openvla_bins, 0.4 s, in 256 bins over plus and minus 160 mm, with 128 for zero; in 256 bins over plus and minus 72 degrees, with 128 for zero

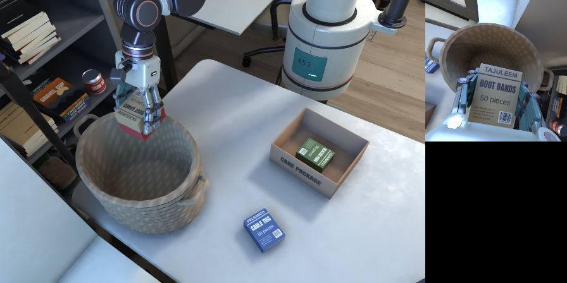R -178 -57 789, -13 80 59, -85 -39 35, 69. Camera 1616, -7 -58 -81

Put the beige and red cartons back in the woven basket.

116 194 150 128 131 131 143
